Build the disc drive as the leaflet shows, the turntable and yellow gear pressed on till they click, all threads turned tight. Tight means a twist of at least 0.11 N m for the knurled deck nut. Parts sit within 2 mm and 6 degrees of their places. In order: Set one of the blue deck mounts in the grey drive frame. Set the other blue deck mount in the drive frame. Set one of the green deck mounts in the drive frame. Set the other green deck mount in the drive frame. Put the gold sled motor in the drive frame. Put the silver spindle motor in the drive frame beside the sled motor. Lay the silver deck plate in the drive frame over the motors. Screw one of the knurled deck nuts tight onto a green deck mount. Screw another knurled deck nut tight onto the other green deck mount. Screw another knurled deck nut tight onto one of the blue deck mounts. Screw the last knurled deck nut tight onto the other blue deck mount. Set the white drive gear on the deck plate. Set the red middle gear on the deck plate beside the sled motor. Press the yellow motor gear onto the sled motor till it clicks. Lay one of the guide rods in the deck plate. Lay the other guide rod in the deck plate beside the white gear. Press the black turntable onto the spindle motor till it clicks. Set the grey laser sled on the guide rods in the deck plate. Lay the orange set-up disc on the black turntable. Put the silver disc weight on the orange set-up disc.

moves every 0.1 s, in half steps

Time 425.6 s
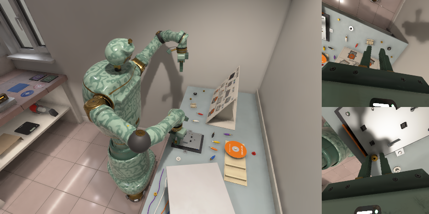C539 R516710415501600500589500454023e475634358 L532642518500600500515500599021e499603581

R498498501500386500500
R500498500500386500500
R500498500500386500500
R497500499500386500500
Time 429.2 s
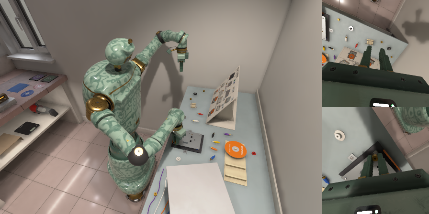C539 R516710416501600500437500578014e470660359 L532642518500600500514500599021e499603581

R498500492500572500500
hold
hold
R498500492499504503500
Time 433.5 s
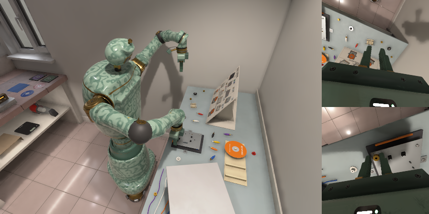C539 R516710415500600500528500596023e477625361 L532642518500600500515500599021e499603581

R498500501500478500500
R497500497498562501500
R499500496500606500500
R499500496501616502500
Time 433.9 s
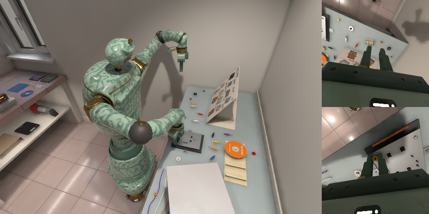C539 R516710416500600501564499577014e477626361 L532642518500600500514500599021e499603581

R499500496501618502500
R499500496500618500500
R499500496498618501500
R499500496498618501500
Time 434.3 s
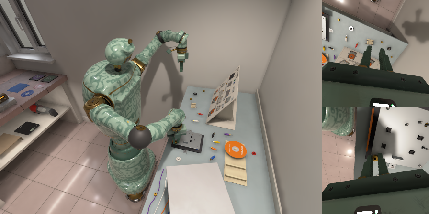C539 R516710416500600501600500503014e476630359 L532642518500600500515500599021e499603581

R499500496500616500500
R499500496500616500500
R499500496501618502500
R501500496501618502492
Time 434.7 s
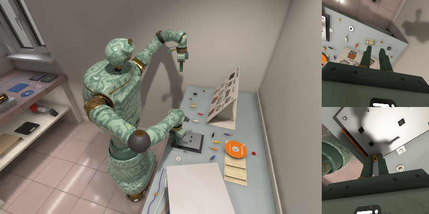C539 R516710416501600501570501428014e475635358 L532642518500600500515500599021e499603581

R501500496501618502500
R501500496498616501500
R501500496501616502500
R501500496501618502500
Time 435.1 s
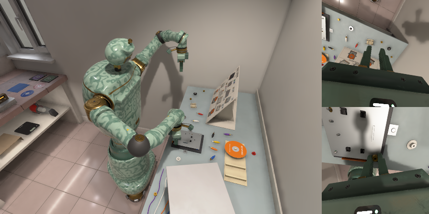C539 R516710416501600501494501400014e474640357 L532642518500600500515500599021e499603581

R500500494500618500500
R500500494500618500500
R500500494500618500500
R500500494501618502500
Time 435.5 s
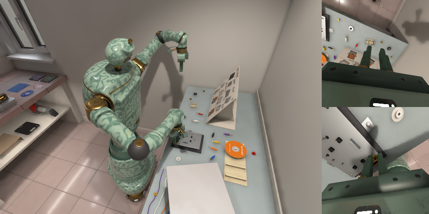C539 R516710416502600500422501437014e473646357 L532642518500600500514500599021e499603581

R500500494501618502500
R500500494500618500500
R500500494498618501500
R500500494498618501500
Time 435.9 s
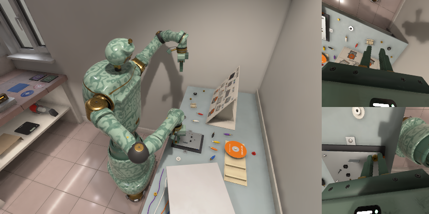C539 R516710416501600500401501516014e471653358 L532642518500600500514500599021e499603581

R499500492501616502500
R499500492501616502500
R499500492499618503500
R498500492499612503500
